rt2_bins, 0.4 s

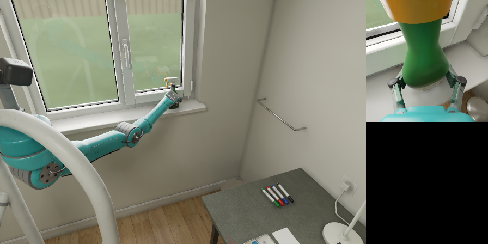R 1302 -8 1030, 78 33 -53, 39 -92 0, 78. Camera -62 -677 1841, 77 33 -54, 41 -91 2

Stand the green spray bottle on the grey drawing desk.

0 126 126 152 128 128 128 72
